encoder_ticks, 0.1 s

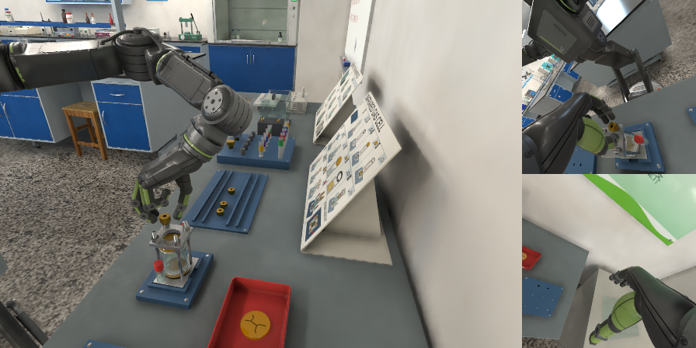R joints 117 37 -76 95 82 -98 56, 502 -149 422, 0 0 -100, 100 0 0, 96, tips 15 -12 123, 21 106 124, 4 106 125, -13 107 122, -28 104 102. L joints 97 50 -108 76 136 -97 -124, 436 274 138, -1 -13 -99, 82 56 -8, 25, tips 15 -27 124, 24 -67 125, 6 -67 125, -10 -41 64, -21 -39 58. Torso joints 451. Base. Camera 787 -55 467, -38 79 -48, 90 44 1
3375,2469,1180,3127,2985,933,2689,96,15,-12,123,21,106,124,4,106,125,-13,107,122,-28,104,102,3155,2611,815,2911,3594,945,637,25,15,-27,124,24,-67,125,6,-67,125,-10,-41,64,-21,-39,58,451,0,0,2048

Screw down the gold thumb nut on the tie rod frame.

3383,2464,1182,3115,2990,927,2682,96,15,-12,123,21,106,124,4,106,125,-13,107,122,-28,104,102,3204,2735,786,3034,3632,1146,875,25,15,-27,124,23,-67,125,7,-67,125,-10,-41,65,-21,-39,59,444,0,0,2048
